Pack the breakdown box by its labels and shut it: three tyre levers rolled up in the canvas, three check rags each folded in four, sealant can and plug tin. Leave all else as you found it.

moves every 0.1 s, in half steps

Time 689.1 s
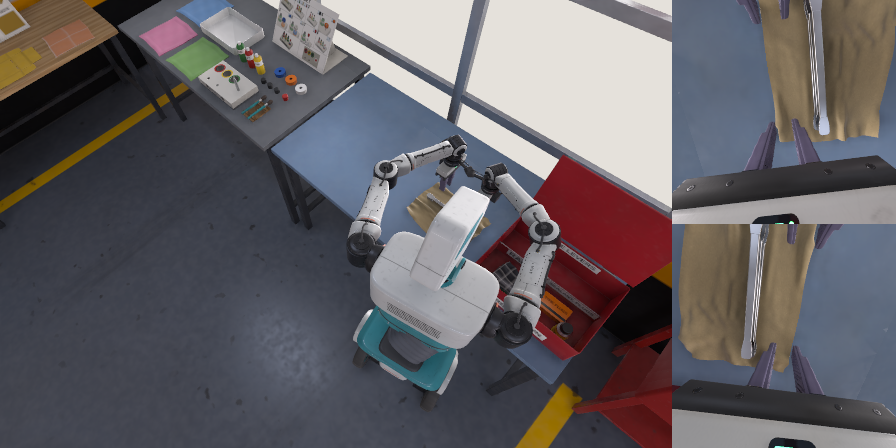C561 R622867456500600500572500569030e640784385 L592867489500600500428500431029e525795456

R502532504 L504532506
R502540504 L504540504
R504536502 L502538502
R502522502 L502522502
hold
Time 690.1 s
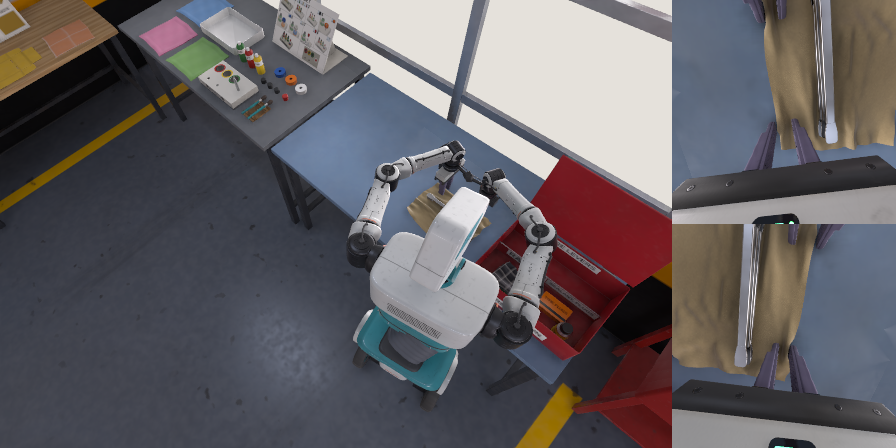C561 R622875456500600500572500569020e639788385 L593875489500600500428500431029e526798455

R494508494500498500490 L492506494500500500490
R492508492500498500490 L494506494500500500490
R494506494498500500492 L496506496498500502491
L498506498498500502495
hold
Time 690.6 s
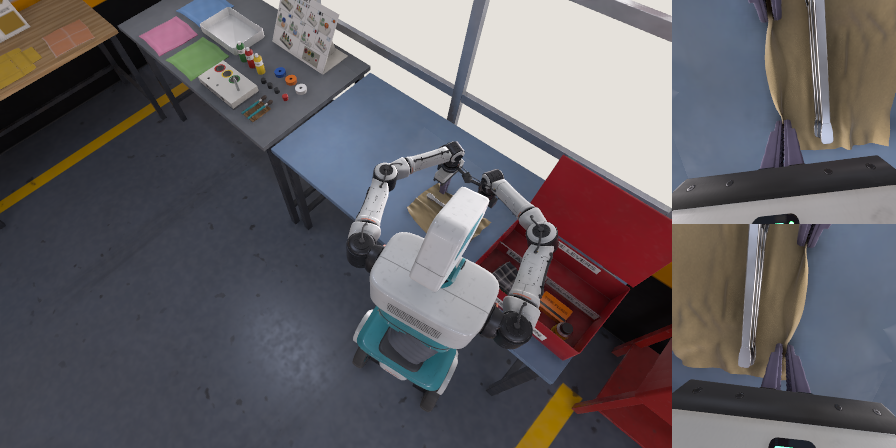C561 R621875455500600500572500570008e640788385 L591875488499600500428500431003e525798456

R498506498500500500500
hold
L498506500500500500500
L498506500500500500490
hold
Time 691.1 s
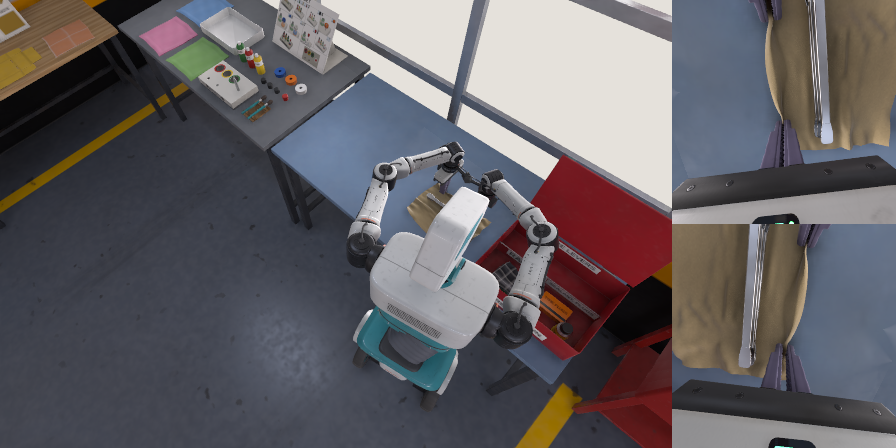C561 R621875455500600500572499569008e640788385 L591875488500600500428500431003e524798456

hold
R498502498 L498500498
R498498496 L496496498
R496492496e502488498 L496490498
R496488496e500484500 L498488498
R498492498500500500495 L500492498
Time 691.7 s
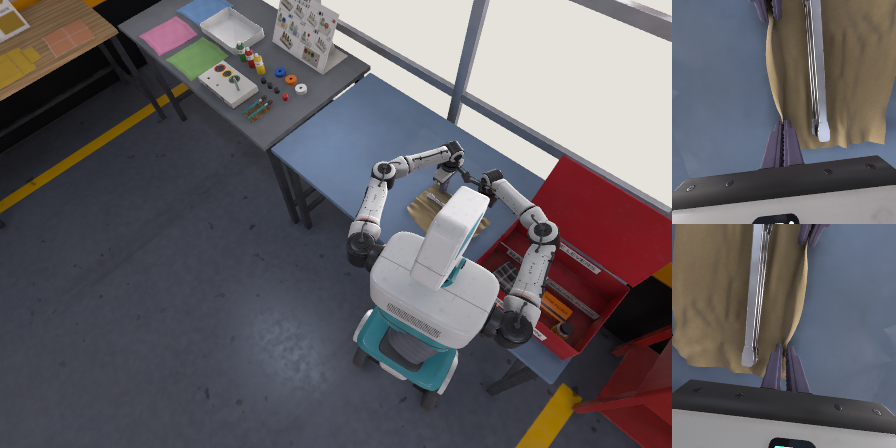C561 R620873454500600500572500570008e640786385 L591873487499600500428500431003e523797456

hold
hold
hold
hold
hold
hold
